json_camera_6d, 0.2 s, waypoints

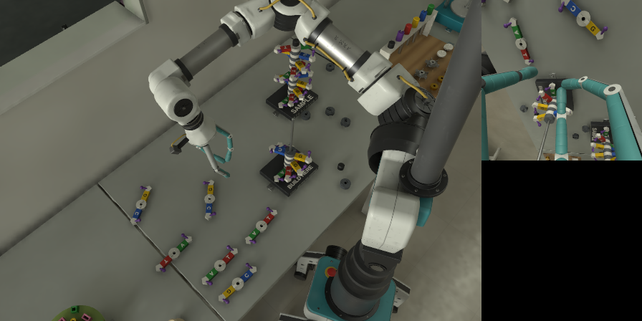R -46 0 1161, 35 48 81, -14 -82 55, 27, tips 0 -47 200, 6 3 200, -6 3 199. Base. Camera 1936, -6 -54 -84
{"arm": {"position": [-0.046, 0.000, 1.161], "rotation": [-0.927, 0.306, 0.217, -0.144, -0.824, 0.547], "gripper": 0.027, "thumb": [0.000, -0.047, 0.200], "index": [0.006, 0.003, 0.200], "middle": [-0.006, 0.003, 0.199]}, "base": [0.000, 0.000, 0.000]}

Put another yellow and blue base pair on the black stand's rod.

{"arm": {"position": [-0.089, 0.012, 1.162], "rotation": [-0.925, 0.061, 0.374, 0.159, -0.832, 0.531], "gripper": 0.027, "thumb": [0.000, -0.046, 0.200], "index": [0.005, 0.003, 0.200], "middle": [-0.006, 0.003, 0.199]}, "base": [0.000, 0.000, 0.000]}
